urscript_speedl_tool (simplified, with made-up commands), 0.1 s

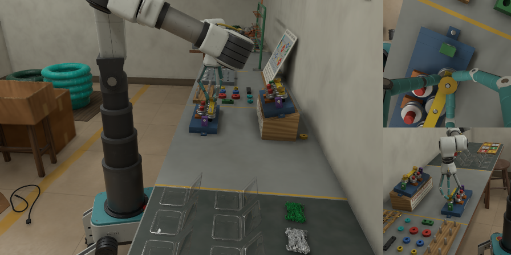R 90 462 1287, 0 100 0, 96 0 -27, 22, tips 0 -17 198, 18 4 198, -12 13 198. Base. Camera 544, 0 42 91, 100 0 0

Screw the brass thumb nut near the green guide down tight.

speedl(in_tool([0.000, 0.000, 0.000, 0.03, -0.02, 1.04]), a=5)
rq_move(245)
set_thumb([0.000, 0.000, 0.000])
set_index([-0.014, 0.007, -0.002])
set_middle([0.002, -0.014, -0.006])
set_base([0.000, 0.000, 0.00])
